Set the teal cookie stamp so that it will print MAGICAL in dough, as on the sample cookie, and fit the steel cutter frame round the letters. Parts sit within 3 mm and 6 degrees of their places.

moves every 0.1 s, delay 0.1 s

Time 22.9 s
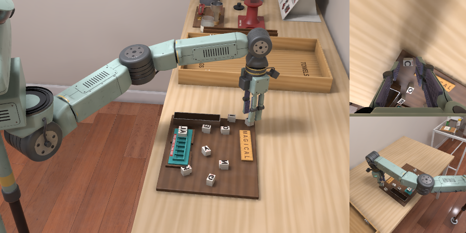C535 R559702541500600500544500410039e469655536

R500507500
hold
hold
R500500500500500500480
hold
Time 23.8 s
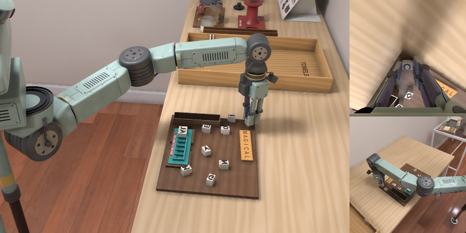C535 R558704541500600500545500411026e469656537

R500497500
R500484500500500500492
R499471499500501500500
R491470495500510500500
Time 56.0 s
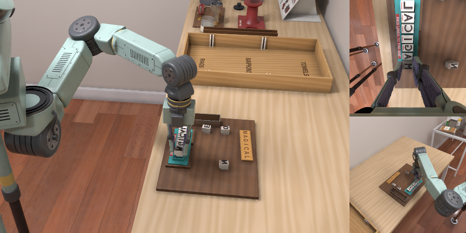C535 R500698495500600500599500487025e432640555

R500505500
R500506500
R500506500
R500504500
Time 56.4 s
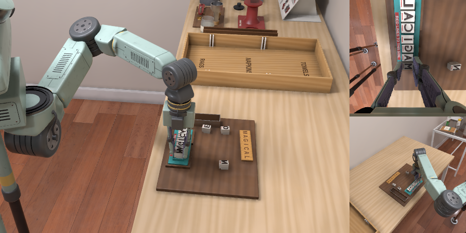C535 R500701495500600500599500487025e432641555

hold
hold
R500501500500499500526
hold
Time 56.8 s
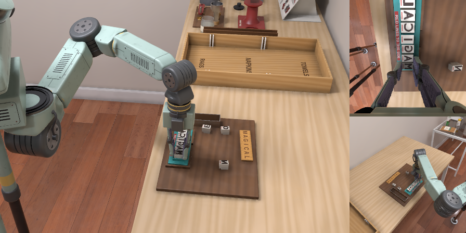C535 R500701495500600500599500487025e432641555

hold
hold
hold
hold
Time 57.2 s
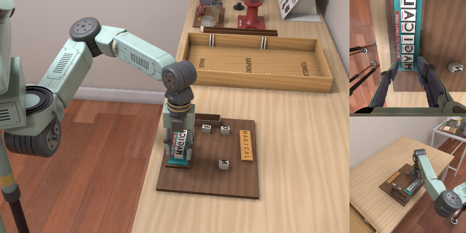C535 R500702495500600500599500488052e432641555

R500497500
R500488500
R500480502501502500500
R503480511504510499500
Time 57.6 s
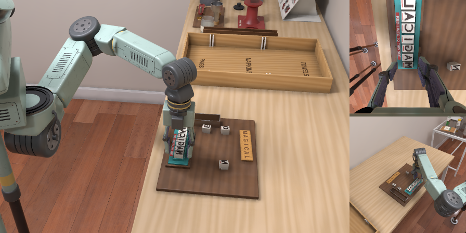C535 R500697495500600501599500487052e432639554

R505485522508519498500
R509490534512530496500
R511494543515538493500
R513496547516542490500
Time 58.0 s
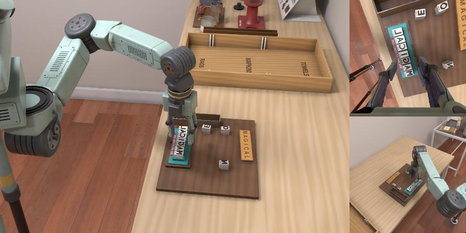C535 R503692508509599514586499449052e427639556

R513498548515543488500
R514499548513543485500
R513501546510543483500
R513502545508542482500
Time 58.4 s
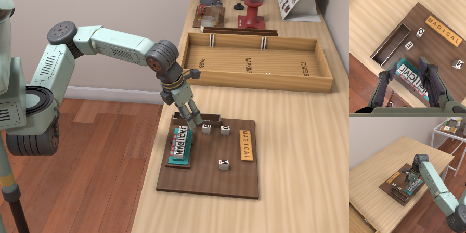C535 R509692528540590516541499409052e407652562

R512504542505539483500
R511507536503533485500
R508510525501525488500
R504508513501514493500
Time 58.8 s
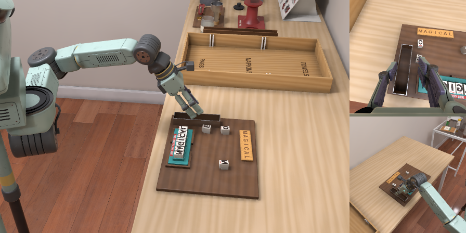C535 R513694542560580498498499400052e393669564

hold
R500500500
hold
R500502500
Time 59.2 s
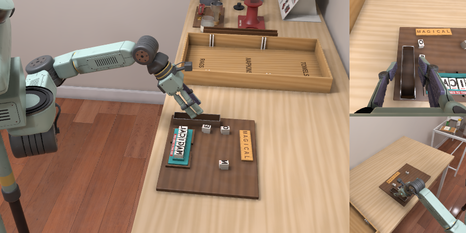C535 R514695544563578494490500401052e391676563

R500511499
R500520499500501500500
R500522500
R500518501
